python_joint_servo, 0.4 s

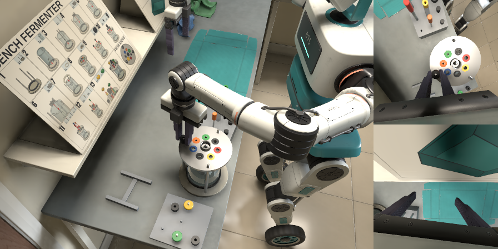R joints 103 37 -97 76 -80 94 -119, 550 -240 232, 0 0 -100, -39 -92 0, 128. L joints 109 37 -110 87 -75 83 103, 518 211 196, 0 0 -100, -83 55 0, 24. Torso joints 385. Base. Camera 501 791 973, 1 -63 -77, -100 -2 0
right.servo_j([1.803, 0.643, -1.687, 1.321, -1.396, 1.637, -2.069])
right.gripper.move(0.128)
left.servo_j([1.898, 0.649, -1.914, 1.517, -1.305, 1.444, 1.791])
left.gripper.move(0.024)
torso.move(0.385)
base.move(0.000, 0.000, 0.000)

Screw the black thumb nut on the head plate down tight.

left.servo_j([1.846, 0.663, -1.836, 1.518, -1.352, 1.487, 0.930])
left.gripper.move(0.012)
